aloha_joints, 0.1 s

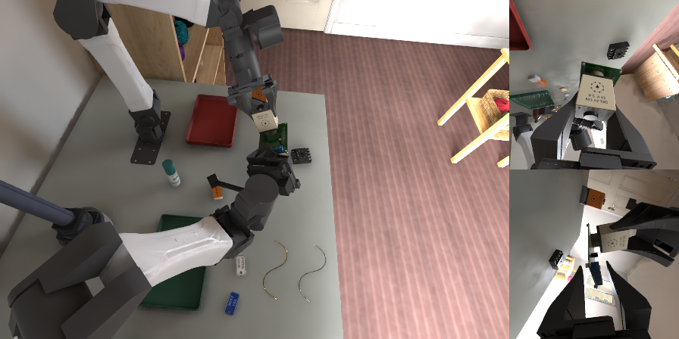R joints 46 39 102 -44 65 58, 397 201 110, 32 94 -11, -42 25 87, 40. L joints -13 -8 114 56 50 -99, 383 295 137, 38 -58 -72, 91 9 40, 49. Camera 373 -159 631, 0 51 -86, 100 8 4
[-0.227, -0.140, 1.994, 0.969, 0.865, -1.719, 0.66, 0.804, 0.675, 1.784, -0.767, 1.136, 1.020, 0.54]

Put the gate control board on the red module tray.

[-0.257, -0.140, 1.994, 0.986, 0.865, -1.693, 0.53, 0.788, 0.628, 1.840, -0.763, 1.120, 0.994, 0.54]
